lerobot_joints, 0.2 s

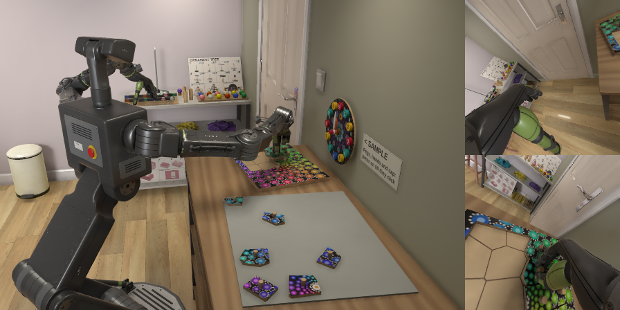R joints 78 38 -69 54 88 -61 -24, 665 -285 51, -1 0 -100, 83 55 -1, 7, tips 15 34 124, 24 56 126, 6 57 125, -10 41 61, -22 40 55. L joints 88 67 -52 125 79 -99 53, 413 270 234, 0 0 -100, -100 0 0, 96, tips 15 12 123, 21 -106 124, 4 -106 125, -13 -107 122, -28 -104 102. Torso joints 366. Base. Camera -719 -1185 748, 70 59 -40, 64 -77 0
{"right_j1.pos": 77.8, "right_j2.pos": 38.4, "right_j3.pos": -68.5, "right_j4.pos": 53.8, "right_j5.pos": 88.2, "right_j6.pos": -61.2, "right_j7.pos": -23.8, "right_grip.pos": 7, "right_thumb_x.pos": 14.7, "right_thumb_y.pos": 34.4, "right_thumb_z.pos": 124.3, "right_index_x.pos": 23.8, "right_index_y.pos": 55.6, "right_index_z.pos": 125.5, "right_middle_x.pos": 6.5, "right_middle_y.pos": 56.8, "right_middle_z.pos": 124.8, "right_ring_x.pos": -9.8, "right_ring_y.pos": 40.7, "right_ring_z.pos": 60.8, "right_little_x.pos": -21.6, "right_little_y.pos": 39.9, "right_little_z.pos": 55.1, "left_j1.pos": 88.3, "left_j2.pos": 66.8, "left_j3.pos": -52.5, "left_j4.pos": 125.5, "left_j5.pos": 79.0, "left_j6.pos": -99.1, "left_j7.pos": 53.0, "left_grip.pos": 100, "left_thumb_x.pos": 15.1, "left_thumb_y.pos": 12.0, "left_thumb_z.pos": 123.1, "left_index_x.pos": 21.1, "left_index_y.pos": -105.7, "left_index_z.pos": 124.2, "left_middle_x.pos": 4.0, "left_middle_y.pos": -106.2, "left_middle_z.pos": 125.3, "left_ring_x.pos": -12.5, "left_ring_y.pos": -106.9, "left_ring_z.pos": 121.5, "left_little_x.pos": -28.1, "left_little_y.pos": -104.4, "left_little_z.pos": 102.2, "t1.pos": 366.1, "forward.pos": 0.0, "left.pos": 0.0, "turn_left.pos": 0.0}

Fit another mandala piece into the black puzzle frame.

{"right_j1.pos": 77.8, "right_j2.pos": 38.5, "right_j3.pos": -68.5, "right_j4.pos": 53.8, "right_j5.pos": 88.2, "right_j6.pos": -61.2, "right_j7.pos": -23.9, "right_grip.pos": 0, "right_thumb_x.pos": 14.9, "right_thumb_y.pos": 38.0, "right_thumb_z.pos": 123.4, "right_index_x.pos": 23.1, "right_index_y.pos": 53.8, "right_index_z.pos": 125.1, "right_middle_x.pos": 6.4, "right_middle_y.pos": 54.9, "right_middle_z.pos": 124.0, "right_ring_x.pos": -9.9, "right_ring_y.pos": 40.9, "right_ring_z.pos": 61.3, "right_little_x.pos": -21.3, "right_little_y.pos": 39.9, "right_little_z.pos": 55.1, "left_j1.pos": 88.3, "left_j2.pos": 66.7, "left_j3.pos": -52.5, "left_j4.pos": 125.5, "left_j5.pos": 79.0, "left_j6.pos": -99.1, "left_j7.pos": 53.0, "left_grip.pos": 100, "left_thumb_x.pos": 15.1, "left_thumb_y.pos": 12.0, "left_thumb_z.pos": 123.1, "left_index_x.pos": 21.1, "left_index_y.pos": -105.7, "left_index_z.pos": 124.2, "left_middle_x.pos": 4.0, "left_middle_y.pos": -106.2, "left_middle_z.pos": 125.3, "left_ring_x.pos": -12.5, "left_ring_y.pos": -106.9, "left_ring_z.pos": 121.5, "left_little_x.pos": -28.1, "left_little_y.pos": -104.4, "left_little_z.pos": 102.2, "t1.pos": 366.1, "forward.pos": 0.0, "left.pos": -0.1, "turn_left.pos": 0.0}
